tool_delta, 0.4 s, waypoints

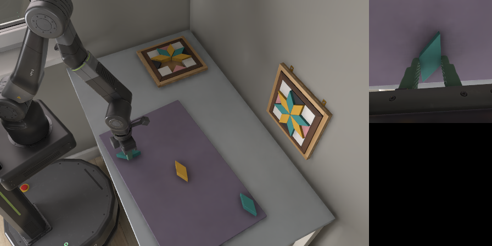R -216 1134 719, 0 100 0, 52 0 -85, 34. Base. Camera 1169, 0 80 60, 100 0 0

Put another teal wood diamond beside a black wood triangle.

R520480469500501496467 B500500500
